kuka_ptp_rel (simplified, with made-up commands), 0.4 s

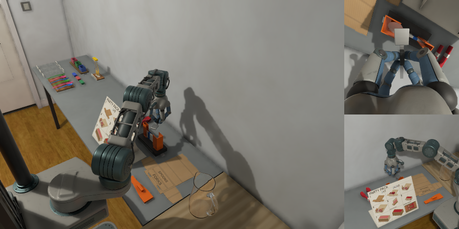R joints 28 -65 58 49 1 75 -35, 626 229 162, -2 -2 -100, 33 94 -2, 14, tips 0 -16 157, 18 0 157, 0 17 156, -16 0 156. Torso joints 540. Base. Camera -14 -651 1012, 51 62 -60, 79 -62 4

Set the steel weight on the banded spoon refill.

PTP_REL {A1 3.00, A2 -4.69, A3 -1.10, A4 1.97, A5 -0.61, A6 0.12, A7 -20.80}
GRIP(0.1)
SET_index({index_x -0.2, index_y 0.0, index_z -1.0})
